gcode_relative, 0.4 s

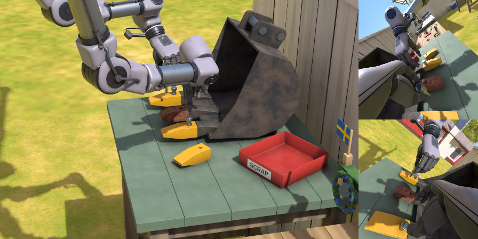R 480 -60 117, 0 0 -100, 59 81 0, 60, tips 15 10 125, 24 84 125, 5 85 125, -14 84 122, -36 85 110. L 513 101 128, 5 -13 -99, 2 99 -13, 3, tips 15 -37 124, 22 -62 125, 5 -49 124, -11 -51 122, -29 -52 110. Base. Camera -499 -1355 879, 52 72 -45, 81 -59 0

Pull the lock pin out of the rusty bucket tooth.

T1 G91 G1 X0.0 Y0.0 Z0.0 A0.0 B0.0 C0.0 S60.0
T2 G91 G1 X-0.1 Y0.2 Z0.4 A0.0 B0.0 C0.0 S0.0
M100 (base) -0.5 -1.4 -8.2
